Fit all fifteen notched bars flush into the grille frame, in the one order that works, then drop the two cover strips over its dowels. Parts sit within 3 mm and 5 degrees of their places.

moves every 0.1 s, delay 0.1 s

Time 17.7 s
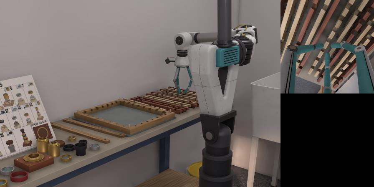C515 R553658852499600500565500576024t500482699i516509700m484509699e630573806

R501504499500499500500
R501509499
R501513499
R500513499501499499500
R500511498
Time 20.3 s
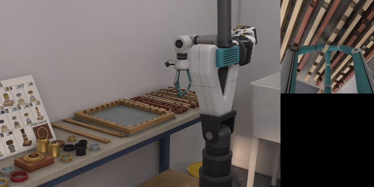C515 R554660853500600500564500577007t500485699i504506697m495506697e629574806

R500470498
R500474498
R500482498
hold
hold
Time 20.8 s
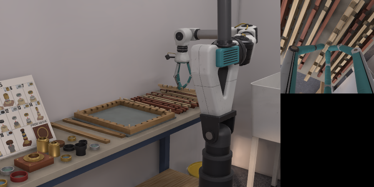C515 R554651853500600500564500577007t500485699i504506697m495506697e630572806

hold
hold
R496492493500502502500
R490487486499506503500
R479485472499513504500
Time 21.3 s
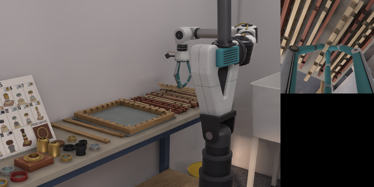C515 R552649851499600500565501576007t500485699i504506697m495506697e630572806

R468487458498520505500
R456492444499527505500e493496502
R448495435499532505500i493492496m507494497e486495504
R443496429499534504500e477492506
R441498426499536503500
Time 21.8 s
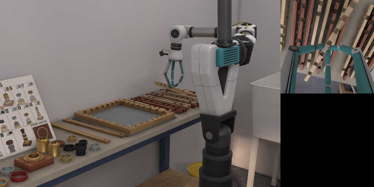C515 R534646829492600500589507546007t500485699i504506697m495506697e627570807

R440498425499536502500
R440499425500537501500
R439499425500537500500e438490507
R439499425500537500500e431488504
R439499425499537501500
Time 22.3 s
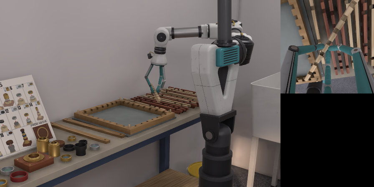C515 R510646801493600504600507499007t500485699i504506697m495506697e605566810

R440499425499537501500
R440498426499537501500
R441499427500536500500e417492483
R444505431500534500500e419496478
R450513438500531501500e428499476
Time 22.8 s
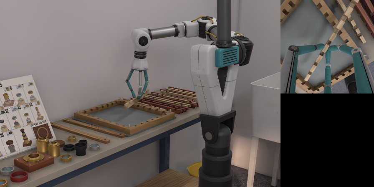C515 R487647774496600507588507453007t500485699i504506697m495506697e573562806

R462519451500524501500e444506479
R474520466500517501500
R486514480
hold
R498502496
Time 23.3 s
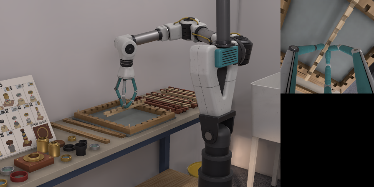C515 R478653763497600508577508437007t500485699i504506697m495506697e557564799

R500500498500501501500
hold
R500499499
hold
R500499499
R501503499
R501506500499500500500
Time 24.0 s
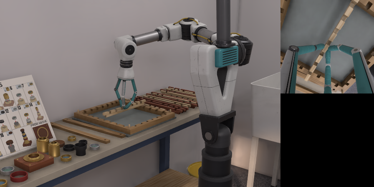C515 R478654763496600508577508437007t500485699i504506697m495506697e557564799

R501510500
R501511499
R500511499
R500510498
R500508498
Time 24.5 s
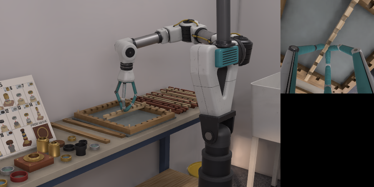C515 R478658763496600507577507437007t500485699i504506697m495506697e557567800

R500507499
R500506499
R500506499
R500506499
R500505499t500511496i494491496m506493497
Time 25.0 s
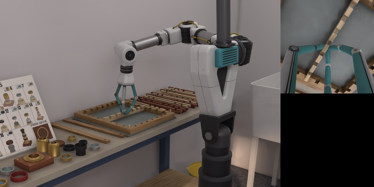C515 R478661763496600507577508437007t500485699i504506697m495506697e557568800

R500504498
hold
hold
hold
hold
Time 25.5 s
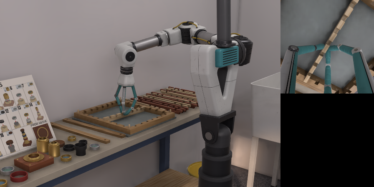C515 R478661763496600507577508437007t500486699i504506697m495506697e557569800

R500499499
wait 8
Rt500506499i497495499m503496499
Rt500499500i500500501m501500500
Ri501500500m499500500
Rt500499500i501501500m498501500
Rt500498500i502501499m498501500
hold
hold
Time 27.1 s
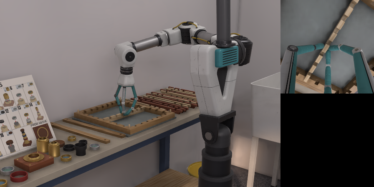C515 R478662763496600507577508437013t500482699i507507697m493507697e557569800

Rt500501500i503501501m497501500
R500498499i506501502m494501501
R500496498i506501502m494501502
R500492498t500499500i505501501m495501501
R500486498m497501501
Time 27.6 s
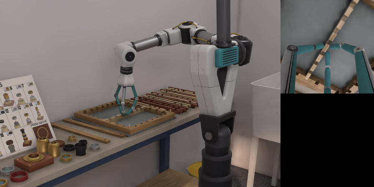C515 R478661763496600507577508437020t500483699i513509699m486509699e557568800

R500485498
Ri501500500
R501494499
hold
R500498499
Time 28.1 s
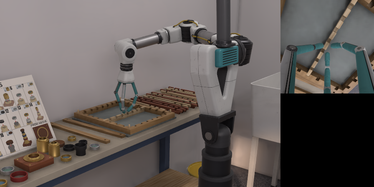C515 R478657763496600507577508437023t500482699i515509699m485509699e557567800

hold
hold
R503491503499504499500
R508484509498509498500
R517480520497518498500
R526481530496527498500
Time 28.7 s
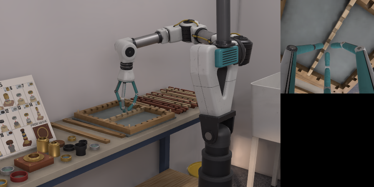C515 R480654765498600505572505431023t500482699i515509699m485509699e560565801

R536487541495536499500
R542492549495543499500
R546497553496547499500e561500518
R547498554498548500500e559499514
R548499554500549500500e559500511
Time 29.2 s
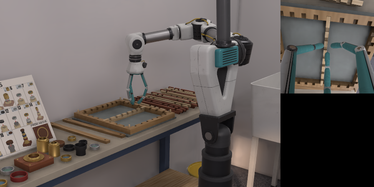C515 R496651783500600500525500403023t500482699i515509699m485509699e580565808

R548498554500549500500
R548499554500549499500
R547500554500548499500
R544506550501545499500
R540512544501540500500
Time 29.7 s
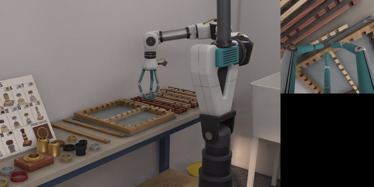C515 R512651803500600500467500406023t500482699i515509699m485509699e602566810

R531518534501531500500
R522519524500522500500
R512514513
hold
R502502501501502500500
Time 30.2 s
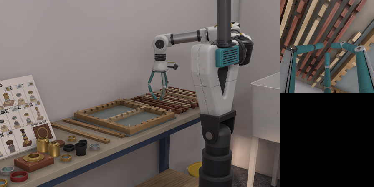C515 R523658815500600500436500424023t500482699i515509699m485509699e610570810

R500500499
hold
hold
R499504498
R498509498e495502501
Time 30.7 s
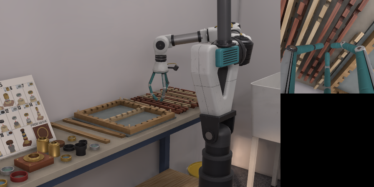C515 R523658815500600501435500424023t500482699i515509699m485509699e610570810

R498513498e495504501
R499513498e498503500
R500510499
R501508498500500500500
hold
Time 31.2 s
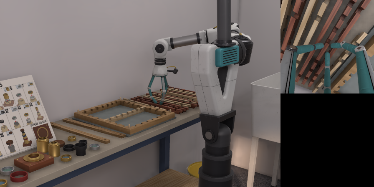C515 R522663815500600500435500424023t500482699i515509699m485509699e609571810

R500504499
hold
Rt500501501i499499501m502499500
R500499499t500503501i497498501m504497500
Rt500504500i496498500
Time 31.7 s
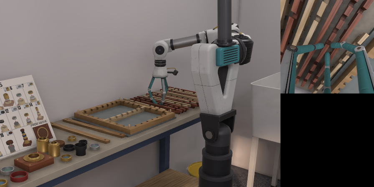C515 R522664815500600500435500424020t500483700i514508700m486508699e609571810

Rt500506500i495497500m504498500
Rt500501500i495497500m501500500
Rt500503499i497497499m503498499
Rt500507497i493494496m508494497
Rt500511496i488492494m513492495
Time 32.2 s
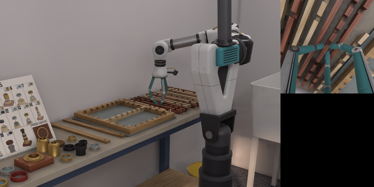C515 R522664815500600500435500424011t500485700i508506699m492506699e609571810

Rt500512496m511492495
R500496498t500512496m506493497
R500492498t500511496i492493496m507493496
R500485499
R500479499
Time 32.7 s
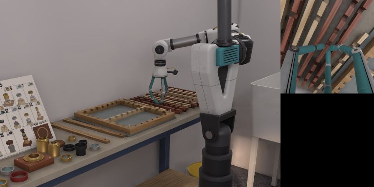C515 R522662815500600500435500424007t500486699i505506698m495506698e609571810

R500473499
R500470498
R500470498
R500474498
R500482499
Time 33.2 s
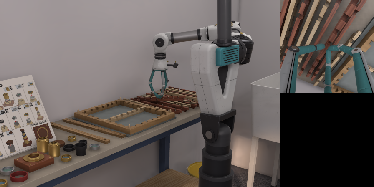C515 R522653815500600500435500424006t500487699i505506697m495506697e610568810

hold
hold
hold
hold
R501501499498499502500
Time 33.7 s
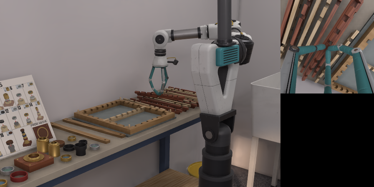C515 R522651815500600500435500424006t500488698i504506697m495506697e610567810

R502504499496499506500
R505510501491499512500
R507515502487499518500
R508520504484499522500
R508521505484499523500
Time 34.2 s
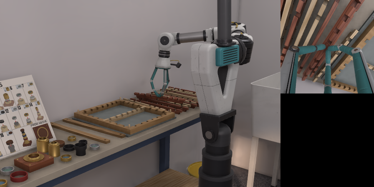C515 R523656815482597486439477424006t500488698i504506697m495506698e621572808

R506518505487499520500
R505513504491499515500
R503509501
R501508500497500504500
R500507499
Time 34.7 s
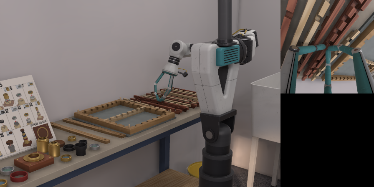C515 R523660816467591476444460427006t500488698i504506697m495506697e631578806

R500507498
R500505498
Ri494493497
Rt500505498i498495498m503495498
Rt500499501i506500501m495500501
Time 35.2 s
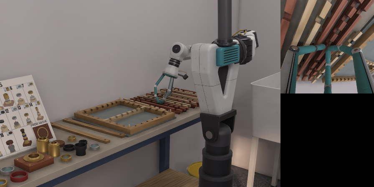C515 R523663816467591475444459428006t500488698i504506697m495506697e630579806

Rt500495501i511503502m490503502
Rt500494501i511503502m489503502
Rt500494501i509503502
R500499499t500495501i503501500m498501500
R500496499t500495501i500500501
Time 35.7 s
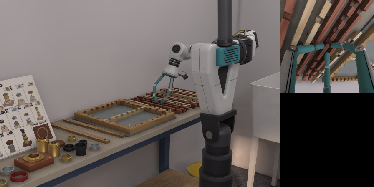C515 R523663815467591475444460427024t500483699i517509699m484509699e630579806

R500493499501500500500i499500500
R499491498503500496500t500496501i499500500
R497490496507500491500t500499501
R494489492513501481500t500502500
R491489491519502474500e448475512
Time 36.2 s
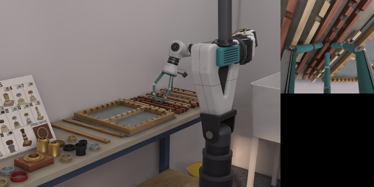C515 R523661815474594480441468426025t500480700i516509700m484509699e627577807

R490489492520502474500t500502499e444474511
R492490495517502478500
R497493497511501486500t500501500
hold
hold
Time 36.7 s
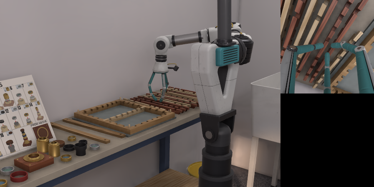C515 R522658815500600500435500424024t500482699i516509700m484509699e610569810

hold
hold
hold
R499504498500499500500
R499510498
R499513498
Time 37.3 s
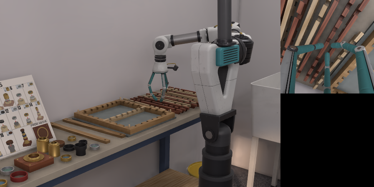C515 R522659815500600500436500423024t500482700i516509700m484509699e609570810

R500513498500499501500
R500511498
R501509498
R500506499500500500500
hold
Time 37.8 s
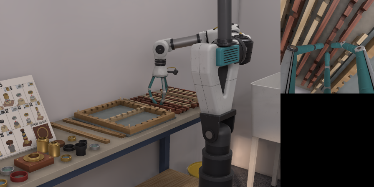C515 R522664814500600500437500423023t500482700i516509700m484509699e609572810

hold
hold
Rt500503500i498498500m502499500
Rt500505500i496497500m504498500
Rt500505500i496498500
Rt500501500i495498500m504498500
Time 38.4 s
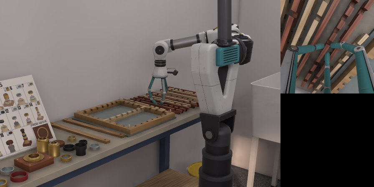C515 R522664815500600500437500423018t500485700i514508700m487508699e609572810

Rt500503499i497498499m501499499
Rt500507498i493495497m506496498
Rt500512496i490492495m510493496
Rt500513495i490491495m511492495
Rt500509497i497494498m503494498
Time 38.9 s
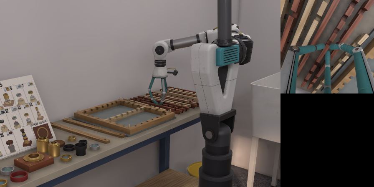C515 R522664815500600500437500423010t500486699i507507698m493507698e609572810

R500496499t500508497i500493499m500494499
R500492499i496495498m503495498
R500485499m503495498
R500479498
R500473498
